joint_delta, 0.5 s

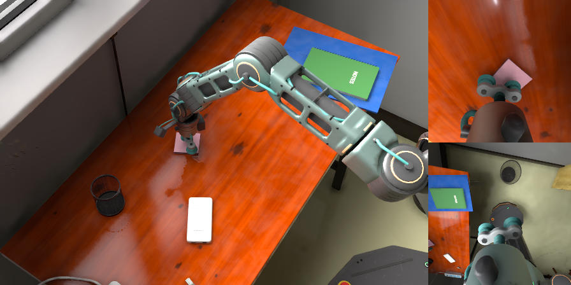R joints 158 27 40 109 62 -51 4, 459 -240 414, 0 1 -100, -42 -91 -1, 40. L joints 110 31 -20 73 -10 -34 65, 517 584 36, -1 0 -100, 100 10 -1, 0. Torso joints 669. Camera -454 756 1414, 56 -14 -81, -26 -96 -1

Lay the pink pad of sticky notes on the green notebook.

R499499500499500500500500 L452510524468498512503500
